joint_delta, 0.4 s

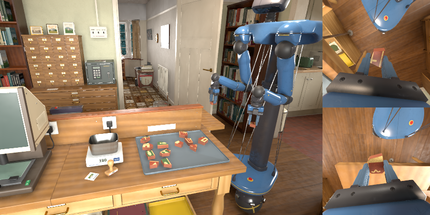R joints 12 -24 137 0 -113 -19, 271 -255 96, 0 0 -100, -13 99 0, 42. L joints 10 -25 138 0 -113 40, 267 249 96, 0 0 -100, -77 64 0, 34. Torso joints 691. Base. Camera 1232 1223 642, -28 -90 -34, -95 30 0

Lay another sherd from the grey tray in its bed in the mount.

R502500500500500498490 L498500501500500502490 B495435520
